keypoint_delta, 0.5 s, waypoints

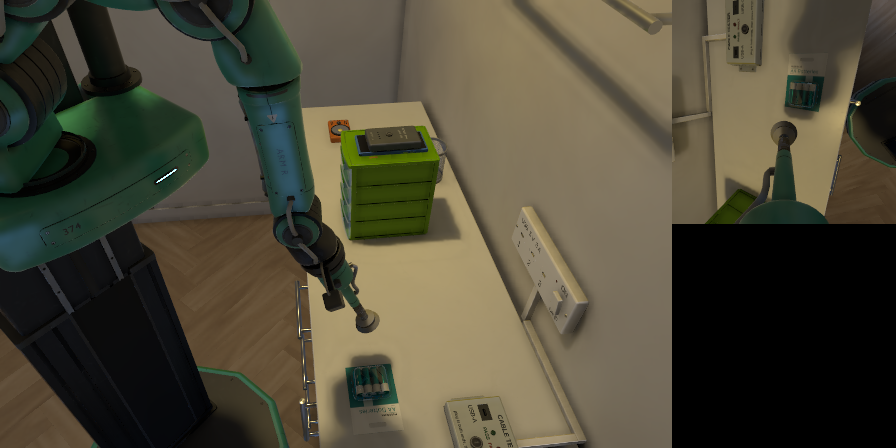R 51 709 502, 39 92 2, -89 38 -26, 40. Camera 1610, 0 69 73, 100 1 0

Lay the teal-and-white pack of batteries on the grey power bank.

R496539453490509475484503498
